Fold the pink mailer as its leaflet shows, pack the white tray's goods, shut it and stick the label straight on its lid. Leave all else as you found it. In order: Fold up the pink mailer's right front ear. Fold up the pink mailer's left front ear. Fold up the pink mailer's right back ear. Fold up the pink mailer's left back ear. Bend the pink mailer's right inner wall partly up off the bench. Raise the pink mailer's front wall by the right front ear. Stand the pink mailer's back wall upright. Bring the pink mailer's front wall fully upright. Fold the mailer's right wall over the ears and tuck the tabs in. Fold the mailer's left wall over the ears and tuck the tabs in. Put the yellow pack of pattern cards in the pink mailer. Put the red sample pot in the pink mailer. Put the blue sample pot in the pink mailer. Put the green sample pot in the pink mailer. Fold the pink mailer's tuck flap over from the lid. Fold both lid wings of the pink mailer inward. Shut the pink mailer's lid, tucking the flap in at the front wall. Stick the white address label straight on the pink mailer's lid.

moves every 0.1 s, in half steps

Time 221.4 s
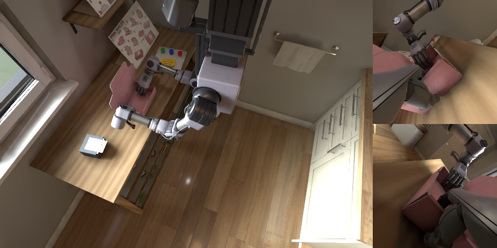C562 R422817486470596501468491406050t515514624i523579626m505579625r486580622l465580610e514776477 L404815434482596523469517407004t515453622i522435624m505433624r487432621l467431609e480774386

L504496500505496509500t502487495i500504499m500502500r500502500l499501500
L505494503507494517500t502491496i500502499m500501500l499502500
L505494507512494526500t501494498i501500500m500499500l499504499
Rt502508500 L509496509514494531500t501494498i501499500l499504500
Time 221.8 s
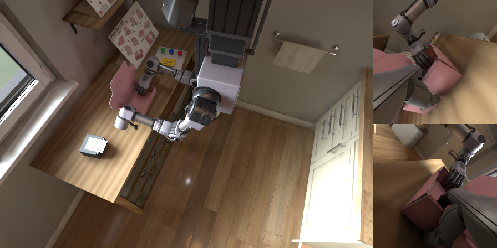C562 R422817486471596502468492406050t515514624i523579625m505579625r486580622l465580610e514776477 L403814435470592527470518406007t516457624i522435624m505434624r487433621l467431609e486776385

L509496509513492533500t500491496i500501500m500499500r500501500l500501500
L507498508513492533500t500490496i500501500
L506498505513494533500t500490496i500501500
Ri500498500 L505502503512494530500i500499500
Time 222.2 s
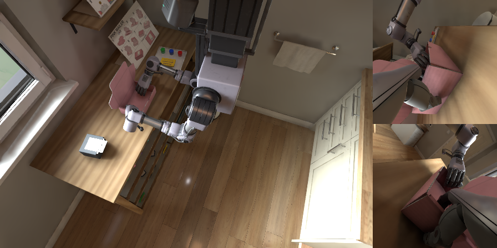C562 R422817486471596502468492406050t515514624i523579625m505579625r486580622l465580610e514776477 L403813436447579532470518406011t516460625i522436624m505433624r487434621l467431609e497780384

L505506503510494525500t500490497
L505510503507496517500
L505516503i500499500
L504520502m500499500
